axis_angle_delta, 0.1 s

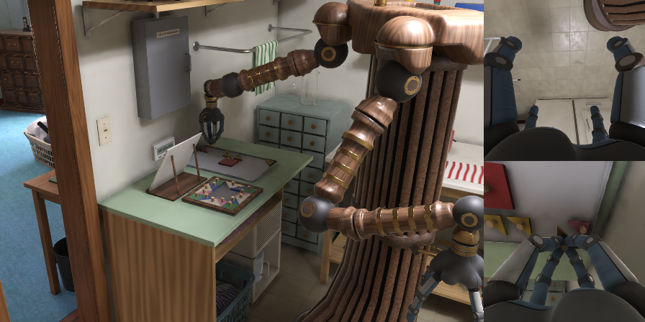R 436 -895 76, 0 0 -100, 12 -99 1, 9, tips 0 -14 179, 15 -1 179, 1 14 179, -14 0 179. L 79 621 137, 0 0 -100, 0 -100 0, 195, tips 0 110 179, 110 0 179, 0 -110 179, -110 0 179. Base. Camera 823 1430 959, -21 -89 -39, -97 23 1

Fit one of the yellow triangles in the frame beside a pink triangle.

right position: -0.1 5.1 0.1; rotation: 0.50 0.86 0.06 0.5; gripper: 0.0; thumb: 0.0 0.7 -0.4; index: -1.1 0.0 -0.6; middle: 0.0 -1.2 -0.6; ring: 1.1 0.0 -0.7
left position: 0.0 0.0 0.0; rotation: -1.00 -0.01 0.00 0.1
base: 0.0 0.0 0.0
